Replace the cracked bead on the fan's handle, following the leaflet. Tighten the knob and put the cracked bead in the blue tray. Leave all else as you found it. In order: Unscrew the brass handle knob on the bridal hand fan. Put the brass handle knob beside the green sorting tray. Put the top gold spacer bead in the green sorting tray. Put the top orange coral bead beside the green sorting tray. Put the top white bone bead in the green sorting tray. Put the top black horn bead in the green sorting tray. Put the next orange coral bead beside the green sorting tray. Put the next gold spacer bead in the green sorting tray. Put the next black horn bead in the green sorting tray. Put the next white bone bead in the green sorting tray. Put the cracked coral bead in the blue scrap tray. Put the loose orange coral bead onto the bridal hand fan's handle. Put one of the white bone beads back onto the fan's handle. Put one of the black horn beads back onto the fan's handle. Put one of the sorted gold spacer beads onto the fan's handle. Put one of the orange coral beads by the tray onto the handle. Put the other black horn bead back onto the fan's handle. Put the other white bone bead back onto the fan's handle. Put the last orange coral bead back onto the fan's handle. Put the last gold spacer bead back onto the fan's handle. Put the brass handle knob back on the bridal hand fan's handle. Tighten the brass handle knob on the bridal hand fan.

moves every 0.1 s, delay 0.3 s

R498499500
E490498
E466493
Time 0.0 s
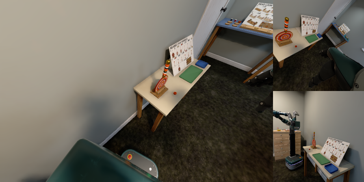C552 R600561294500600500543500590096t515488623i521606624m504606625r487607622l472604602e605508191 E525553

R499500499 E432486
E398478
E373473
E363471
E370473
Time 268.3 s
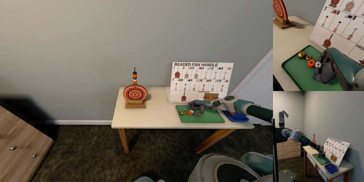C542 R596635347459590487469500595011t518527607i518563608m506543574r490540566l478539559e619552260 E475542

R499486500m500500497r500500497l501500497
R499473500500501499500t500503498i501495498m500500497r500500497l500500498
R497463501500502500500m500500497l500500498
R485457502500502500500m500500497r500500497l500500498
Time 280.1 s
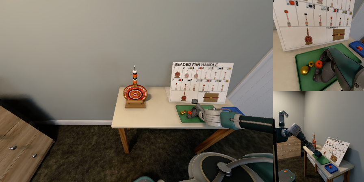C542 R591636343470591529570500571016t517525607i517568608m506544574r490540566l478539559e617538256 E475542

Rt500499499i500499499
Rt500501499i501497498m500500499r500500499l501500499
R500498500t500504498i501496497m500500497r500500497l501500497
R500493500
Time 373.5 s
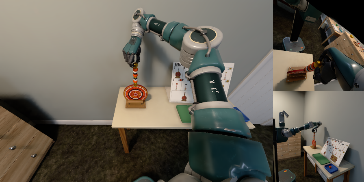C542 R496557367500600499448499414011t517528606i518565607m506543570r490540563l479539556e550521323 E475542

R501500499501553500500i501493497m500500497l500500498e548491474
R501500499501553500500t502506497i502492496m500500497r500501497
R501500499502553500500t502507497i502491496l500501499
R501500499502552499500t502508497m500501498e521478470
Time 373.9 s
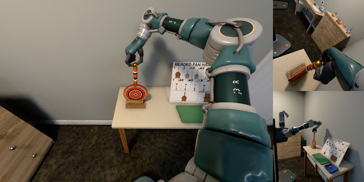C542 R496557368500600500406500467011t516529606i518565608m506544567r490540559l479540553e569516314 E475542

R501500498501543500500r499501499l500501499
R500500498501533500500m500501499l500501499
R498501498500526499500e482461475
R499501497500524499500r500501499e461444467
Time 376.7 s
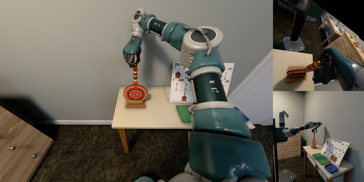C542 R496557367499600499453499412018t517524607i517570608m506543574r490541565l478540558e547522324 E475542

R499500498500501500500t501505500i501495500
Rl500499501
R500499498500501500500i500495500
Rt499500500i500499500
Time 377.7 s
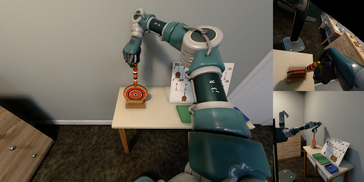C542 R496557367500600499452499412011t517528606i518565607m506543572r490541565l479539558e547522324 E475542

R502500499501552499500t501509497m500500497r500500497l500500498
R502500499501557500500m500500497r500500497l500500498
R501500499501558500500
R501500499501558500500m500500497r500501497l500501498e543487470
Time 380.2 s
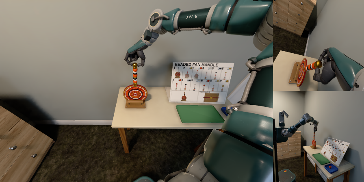C542 R497557368500600499402500518016t517525607i518568608m506545563r490543556l478541551e572507306 E475542

R498499498499451501500m500499507r500499504
R498499498499461501500m500500505l500499503
R498499497499470500500m500501503r500500502l500500502
R499499497499475500500m500501502r500500502e474514513
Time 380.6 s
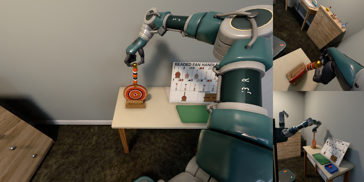C542 R496557367500600500415500447018t516523607i517570608m506543570r490541560l479540554e558515318 E475542

R499499498499477500500r500500502l501500502e479524515
R499500499500485500500m500500501r500500502
R499500499500494499500r500500502l500500502
Rr500500502
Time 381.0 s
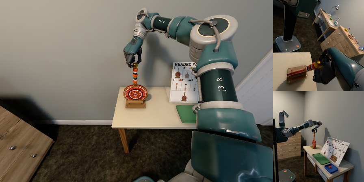C542 R496557367499600500445499417019t516523607i517570608m506544574r490541563l478539557e548520323 E475542

hold
R500500498t501503500i500497500
R500500498500501500500t501505500i500495500
Ri501495500
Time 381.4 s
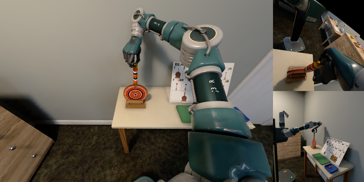C542 R496557367500600500453499412019t516523607i517570608m506544574r490541566l478539559e547521324 E475542

R499499498500501500500i501495500e500505502
Rt500499499i500498499
R500500499t500502498i500496498m500500498r500500498l501500499
Rt500507497i501493496m500500497r500500497l501500497
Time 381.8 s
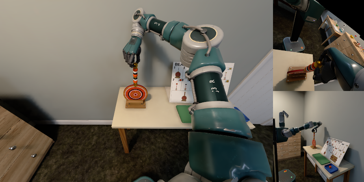C542 R496557367500600499452499412013t517527607i517566608m506544574r490541566l478539559e547522324 E475542

Rt501508497i502492496m500500497
R500499499500502500500t501509497i502490496m500500497r500500497l501500497
R500499498501512500500t501507498i502491497m500500497r500500497l501500498
R500499499501522500500m500500497l500500498
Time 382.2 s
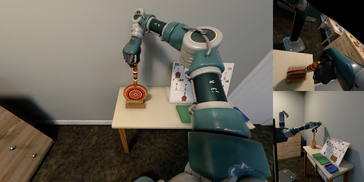C542 R496557367500600499452499412012t517528606i517565607m506544572r490541564l479539557e547522324 E475542

R501500499501528500500m500500497r500500497l500500498
R501500499500529500500t502508497i501490496m500500497l500500498
R501500499500530500500m500500497r500501497l500501498
R500500499500530499500m500500497l500501498e529499489
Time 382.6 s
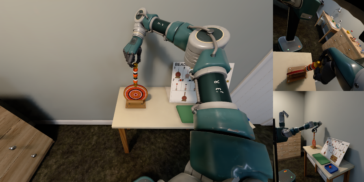C542 R496557367500600500435500424011t517528606i518565608m506544568r490540561l479539555e555521322 E475542

R500500499501530499500m500500497
R500500499501529500500m500501498r499501498l500501499
R501500498501529500500
R501500499501529500500
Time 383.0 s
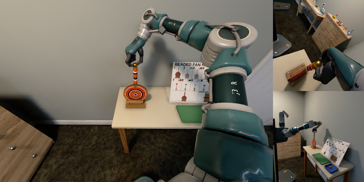C542 R496557368500600499410500456011t517528606i518565608m506544565r490541558l479540552e566520318 E475542

R501500499501530500500e521496485
R501500499501530499500
R501500499501530499500
R501500499501529499500
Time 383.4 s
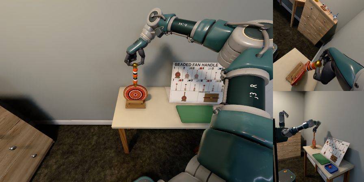C542 R496557368499600499400499496012t517528606i518565608m506545563r490542556l478541551e576517311 E475542

R500500498501529500500
R499501498500528499500e499476482
R498501497500526499500e482456474
R498502497500523499500e463440465
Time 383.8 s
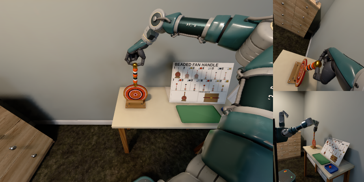C542 R497557368500600500407500536012t518528606i518565608m506545563r490542556l478541551e580511305 E475542

R500501498500519499500e458445466
R501500499500511499500
hold
hold
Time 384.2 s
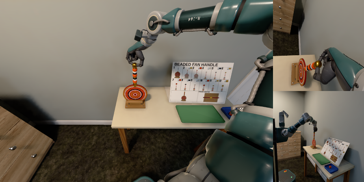C542 R497557368499600500425500566012t517528606i518565608m506545563r490542556l478541551e568491293 E475542

hold
Rt501505498i501494498r500501500
R499501498500496500500t500501500i500499500r500501500
R498501498500478500500t500499500i500501500r500499500
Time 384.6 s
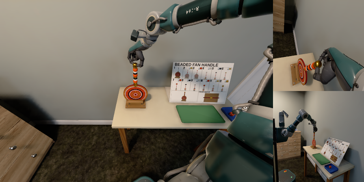C542 R497557368499600500429500571012t518528607i518565608m506545563r490542556l478541551e566489291 E475542

R498501498499460500500t500498500i500501500r500499500
R499501500499449501500t500497500i500502500
R498499499499447501500t500497500i500502500
R498498498499446502500t499498500i499503500
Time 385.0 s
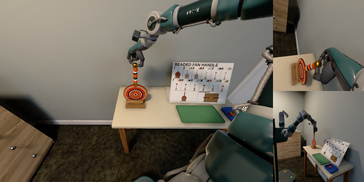C542 R497557368500600500417500556013t518527607i518566608m506545563r490542556l478541551e572498298 E475542

R497498497499446502500m500499504r500499502l500498502
R498499498499447501500m500500506r500499506l500498505
R498499498499449501500m500500506l500500504e456519529
R498499497499458501500m500500506l501500503
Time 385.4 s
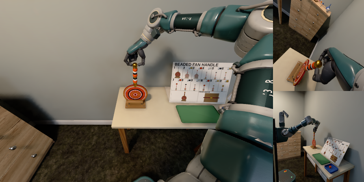C542 R496557368500600500401500486018t517524607i517569608m506545563r490541557l478541551e567511312 E475542

R499499498499468500500m500499505r500500502l501500502
R499499497499474500500m500499504r500500502e471511512
R498499497499476500500r500500502l500500502e477521514
R499500498500483500500r500500502l500500502e485521514
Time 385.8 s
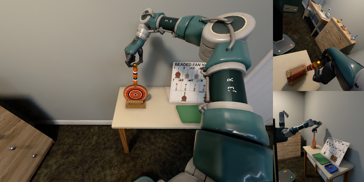C542 R496557367499600500429499429018t517524607i517570608m506544571r490540562l478540556e553516320 E475542

R500500500500492499500r500500502
hold
Rl500500501
Rt500501500i500498500
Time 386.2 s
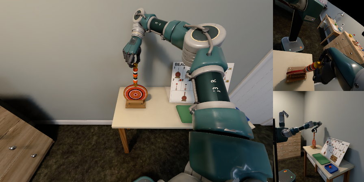C542 R496557367499600500452499412018t517524607i517570608m506543574r490540565l478539559e547522324 E475542

Rt501505500i501495500
R500499498500501500500i501495500
Ri501495500
Rt500501500i500500499
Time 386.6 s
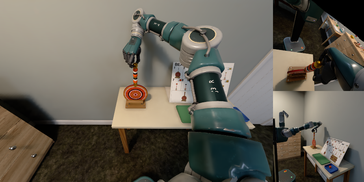C542 R496557367500600499453499412017t517524607i517569608m506543574r490540566l478539560e547522324 E475542

Rt500500499i500497498l501500499
Rt500504497i501493496m500500497r500500497l501500497
Rt501507497i502490496
R499500498501501500500t501507497m500500497r500500497
R500499499501509500500t501508497i502490496m500500497r500500497l501500498
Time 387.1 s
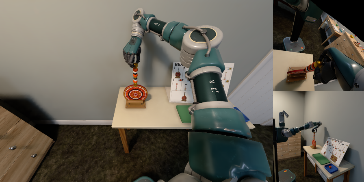C542 R496557367500600499452499412011t517528606i517565608m506543573r490540565l479539559e547522324 E475542

R500500499500519500500i501490496m500500497l501501498
R501500499500527500500m500500497r500500497l501501498e528501494
R501500499501529500500m500500497r500500497l500500498
R501500499501530500500
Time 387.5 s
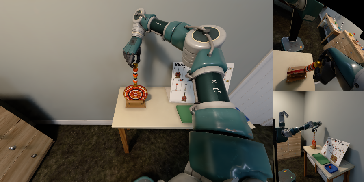C542 R496557367500600500442500419011t518528606i518565608m506543569r490540561l479539555e551521323 E475542

R501500499500530500500m500500497r500501497l500500498
R501500499500530500500
R501500499501529499500
R501500499501530499500m500501498r500501499l500501499e526498486
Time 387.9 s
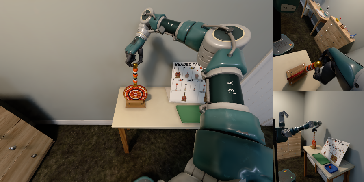C542 R496557367500600499414499449011t518529606i517565608m506543566r490540559l479540553e563520319 E475542

R501501499501530500500
R501501499501530500500
R501500499501529499500m500501499r499501499l500501499
R501500499500530499500
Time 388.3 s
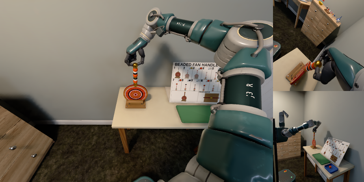C542 R496557368500600500401500488011t518529606i517565608m506544563r490541557l479541552e573518313 E475542

R501501499500530500500
R501500498501530500500e509488485
R500500498501529499500e503481483
R498501497500526499500e487461476
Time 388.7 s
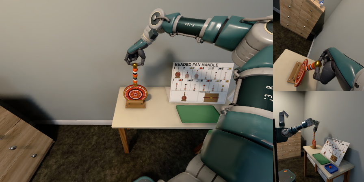C542 R497557368499600499404500529011t518529606i518565608m506545562r490542556l478542551e579513307 E475542

R498502497500524499500e466440466
R500502498500522499500e456439464
R502501499500514499500
hold
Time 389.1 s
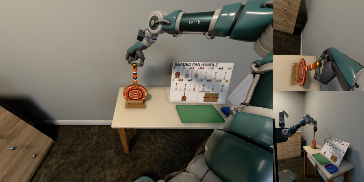C542 R496557368499600499421500561012t514528606i517565608m506545562r490542556l478542551e574498297 E475542

R501501499500501500500
hold
hold
R498500498500499499500t502506498i501493497r500501500e496499500
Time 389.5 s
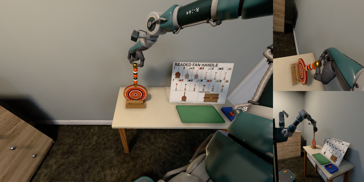C542 R498557368499600499430500571012t516529606i517565608m506545562r490542556l478542551e567490291 E475542

R498500498500495499500t500502499i500498499r500501500
R497501498500478500500t500499500i500501500r500499500
R497501498500460501500t500498500r500499500
R498500499499449501500t500497500i500502500
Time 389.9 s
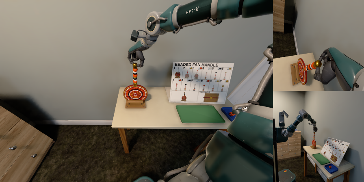C542 R498557368500600500428500570012t516529606i517565608m506545562r490543556l478542551e566489291 E475542

R498499499499446501500t500497500i500502500
R498499498499446501500i500503500
R498499497499447502500t500498500m500499505r500498502l500499501
R498499497499447501500t501499500m500499506r500499506l501498505e462523533
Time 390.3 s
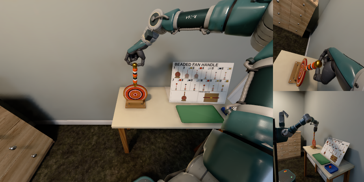C542 R496557368501600499401501514016t516526606i517567608m506545562r490542556l478542551e572506305 E475542

R498499498499448501500m500500506r500499505l500499504
R498499498499457501500m500500506l500499503
R498499497499467501500m500500505r500500502l501498503
R499499497499473500500m500499505r500500502l501498503e471512513
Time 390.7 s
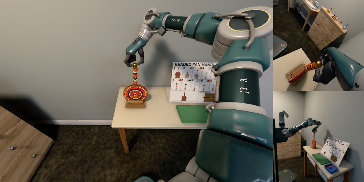C542 R496557368500600500417500444018t516524606i517569608m506544568r490540561l478540555e559514317 E475542

R499499498500475500500r500500502e477522515
R499500499500483500500r500500502e486522513
Rr500500502l500501501
R501499498500499499500r500500502
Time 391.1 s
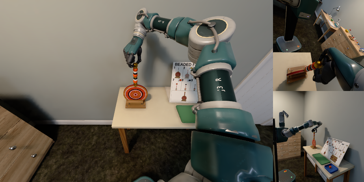C542 R496557367499600500447500415018t516524606i517570608m506543574r490540563l479538558e548519323 E475542

Rl500501501
Rt501501500i500498499r500500501
Rt501505500i500495500
R499500498500501500500i500495500
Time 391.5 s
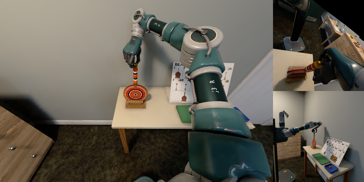C542 R496557367500600500453500412018t516524606i517570608m506543574r490540565l478539559e547522324 E475542

Ri500495500
R500499498500501500500t500501500i500501500
Rt500500499i501497498m500500499
Rt500504498i501493497m500500497r500500497l501500498
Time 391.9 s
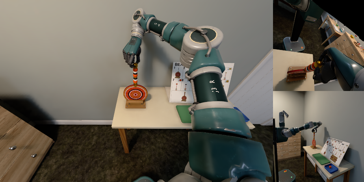C542 R496557367500600500452500412012t517528606i517566608m506543574r490540566l478539559e547522324 E475542

Rt501507497i502490496
R499499499500501500500m500500497r500500497l501501497
R500500499500509500500t501509497i502490496m500500497r500500497
R500500499501520500500m500500497l500500498
R501500499501527500500m500500497r500500497l500500498
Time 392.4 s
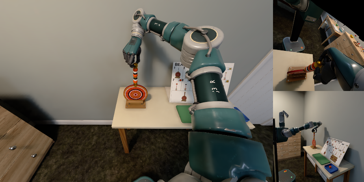C542 R496557367500600500452499413011t517528606i518565608m506543572r490540563l479539557e548522324 E475542

R500500499500529500500m500500497r500500497l500500498
R500500499500524500500e523500494
R500500499500517500500t506509496m500500497r500501497l500501498
R500500498501512500500
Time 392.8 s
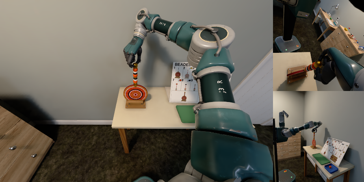C542 R496557367500600500430500429011t514529606i519565608m506543568r490540560l479540555e557520321 E475542

R500500497500510500500
R501500497500510500500t506508497m500501498r500501499l500501498
R501500497500510500500
R501500497501510500500
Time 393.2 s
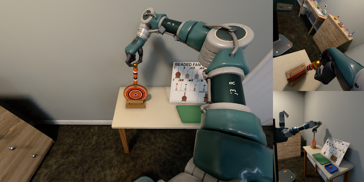C542 R496557368500600500415499447010t514529606i518564608m507543565r490541557l478541552e563520319 E475542

R500500498501510499500m500501499r499501499
R500500498500510499500
R500500498500510500500
R501500499500510500500
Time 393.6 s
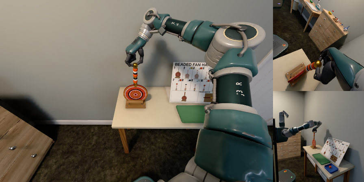C542 R496557368499600500409499459011t516529607i518564608m506545563r490542557l478542551e567519317 E475542

R501500499501510500500
R499499499500499500500
R499500499500495500500
hold
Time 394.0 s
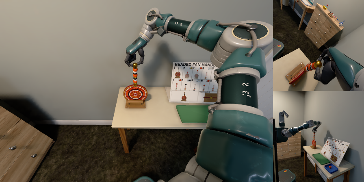C542 R496557368500600499404499472011t516529607i519565608m506545562r490542556l478542551e570518315 E475542

hold
hold
R499499498500501500500t503507497i500493497
R499499498500502500500t501502499i500497499
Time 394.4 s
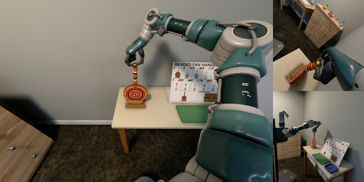C542 R496557368499600499405499468011t517529606i519565608m506545562r490542556l478542551e568518316 E475542

Rt500499500i500501500
R499498499t500498500
R499494499t500498500i500502500
R500487497t500497500i500503500
R501477492501499499500t500495500i500506500m500499502r500499501l500499501
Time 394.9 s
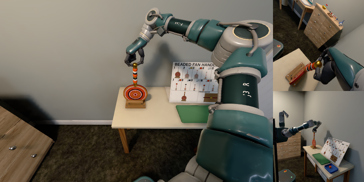C542 R496557367499600499405499470012t516528607i518565608m506545562r490542556l478542551e568518316 E475542

R503470484t498490501i498511499m500499505r501497503
R507475469t498486507i497514506m500499506r500498506l500499504e519494486
R511484456t498485513i497516514m500500506l501497505e533500481
R514490449t500488515i498512515m500500506l501499506e538504478
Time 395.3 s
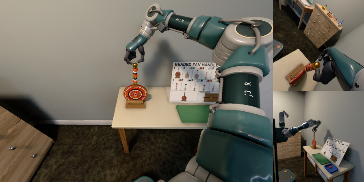C542 R496550366500600500405500469019t516523607i518570608m506545563r490542556l478541551e569514314 E475542

R512491448t501493509m500500505r500500502e535506478
R511493451500500500500t501497504r500500502l500501503
R509494458m500500502
R507495469r500500502
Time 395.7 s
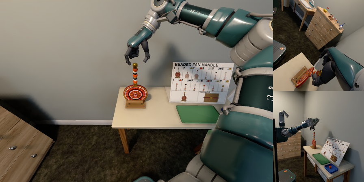C542 R501544349500600500405500469046t515506621i515589623m506544571r490540562l478539557e582515305 E475542

R504497480r500500502
R501499490l501499501
hold
hold
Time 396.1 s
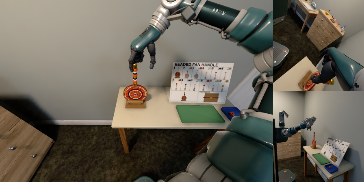C542 R505542334500600500405500469047t515505624i515589624m506544574r490540564l478540559e590517300 E475542

hold
hold
hold
hold
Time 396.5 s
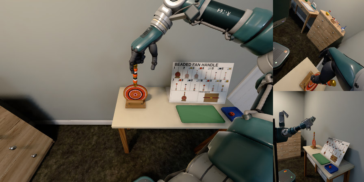C542 R505542332500600500405500469047t515504623i515589624m506544574r490540566l479539560e590517299 E475542

hold
hold
hold
hold
